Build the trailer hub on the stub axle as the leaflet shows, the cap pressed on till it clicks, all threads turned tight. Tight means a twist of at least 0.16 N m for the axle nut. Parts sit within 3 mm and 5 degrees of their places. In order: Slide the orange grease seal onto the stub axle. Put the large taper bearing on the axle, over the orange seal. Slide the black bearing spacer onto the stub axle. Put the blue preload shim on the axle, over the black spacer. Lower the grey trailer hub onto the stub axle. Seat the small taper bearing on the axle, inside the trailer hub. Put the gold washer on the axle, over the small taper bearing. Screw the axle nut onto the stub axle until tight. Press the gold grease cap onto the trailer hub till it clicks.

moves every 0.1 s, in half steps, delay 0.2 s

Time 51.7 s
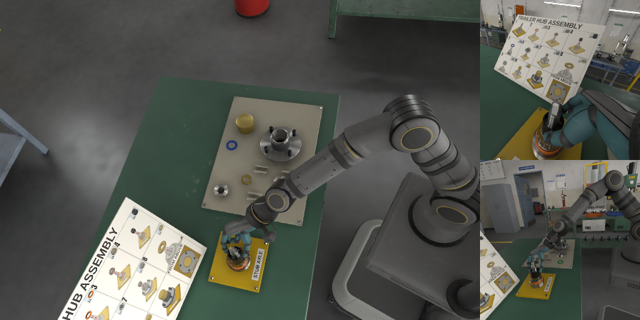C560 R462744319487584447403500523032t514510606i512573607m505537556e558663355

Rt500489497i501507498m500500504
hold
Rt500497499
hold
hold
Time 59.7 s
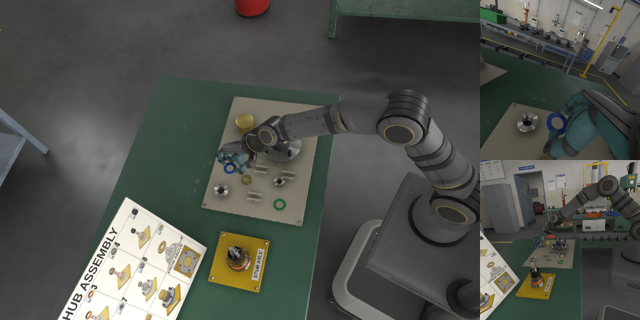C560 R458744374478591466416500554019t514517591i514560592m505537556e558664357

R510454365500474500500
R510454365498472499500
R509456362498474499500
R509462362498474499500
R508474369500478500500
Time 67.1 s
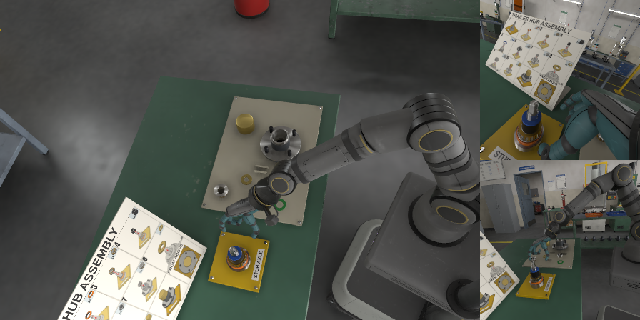C560 R467737334488588454403501526046t513500602i513580603m505537562e567658354

R552496633493504501500
R551496635495504502500e544502545
R551496635495504502500e540504539
R550496632495504502500
R550498632495504502500
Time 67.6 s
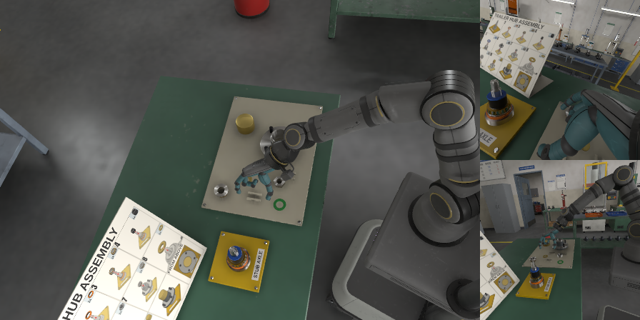C560 R477736359486586451404501528046t513499602i513580603m505537562e576658364

R550498632493504501500
R550498632493504501500
R552498633495504502500
R551496630495504502500
R551498630495504502500
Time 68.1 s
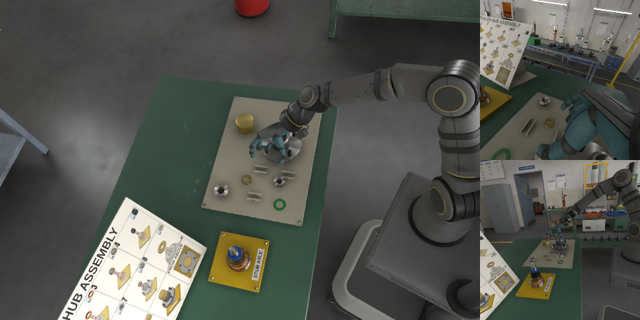C560 R487735385484583447405500530046t513499602i513580603m505537562e582661372

R549502625495504502500
R544508612495502502500
R529522575
R515534537497502501500
R503530508
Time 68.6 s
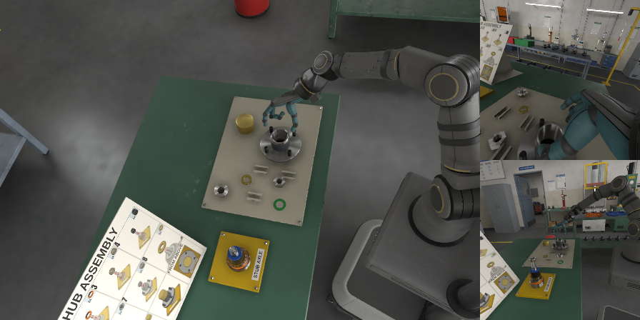C560 R496736408481581445405500532046t513499602i513580603m505537562e585668381

hold
hold
R500502500
hold
hold
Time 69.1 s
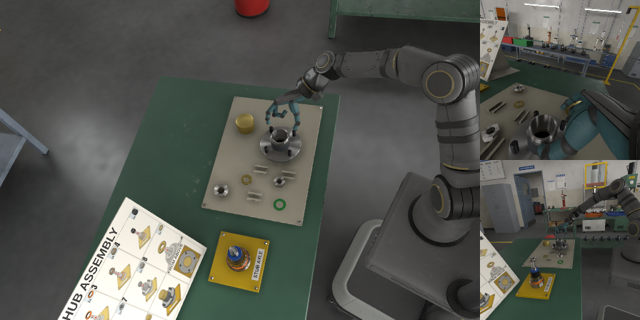C560 R497740409481581445406500533046t513499602i513580603m505537562e585669383

Rt500499500i500500501m500500501
Rt500497501i502503502m500501510
Rt500494501i505506502m499511528
Rt500492501i506507501m499535539
Rt500493500i505505500m500547530
Rm501541514
Rm501523502
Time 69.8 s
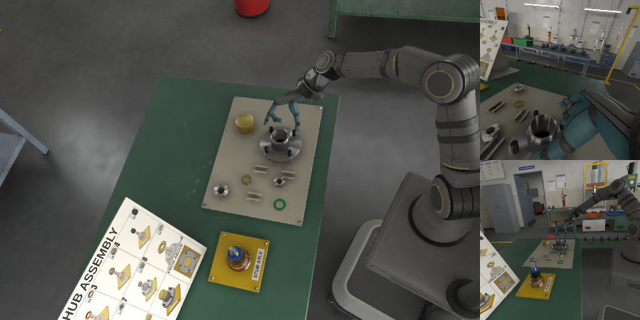C560 R497740409481581445406500533074t513490603i519588605m504566603e585669383

hold
hold
R496516490t500505501i500495501m501495500
R493532480
R491544475t500506501i500494500m500495500
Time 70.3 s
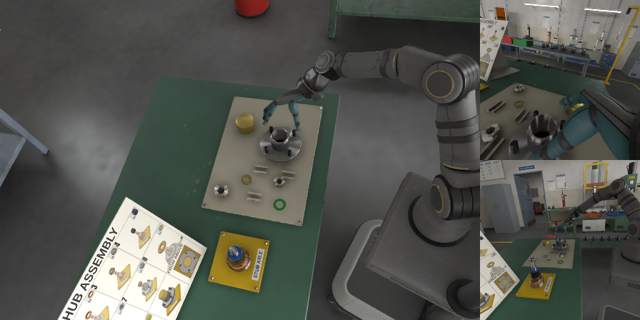C560 R497740409481581445406500533080t513490603i520587605m505588605e585669383

R490546476t500506500i500495500m500495500
R493540482t500505501i500499500m500498500
R495532487t500502500i501499500m500498500
Rt500503500i500498500m500498500
R499510497t500507500i500495500m500496500
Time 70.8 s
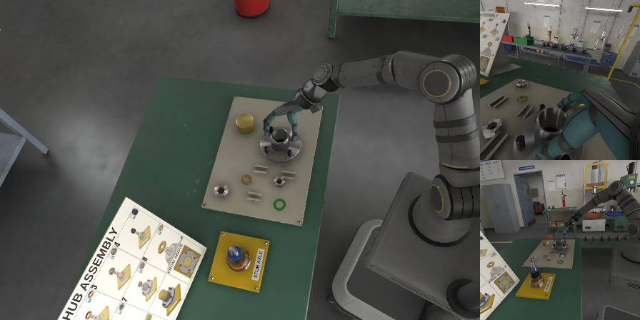C560 R495749405481581445406500533070t513499605i520581605m505581605e584672385

Rt499500500i500499500m500499500
Rt500498500i500501500
hold
hold
R500498500t500504500i500495500m500495500
hold
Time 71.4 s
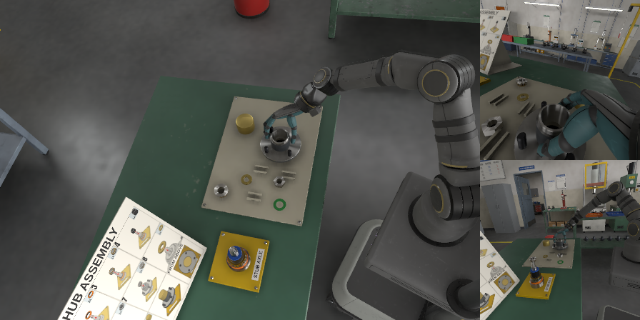C560 R495750404481581445406500533067t513500605i520579605m505579605e584672386

Rt500504500m500495500
Rt500504500i500495500m500495500
R500500500t500504500m500495500
Rt500504500i500495500m500495500
Rt500508500
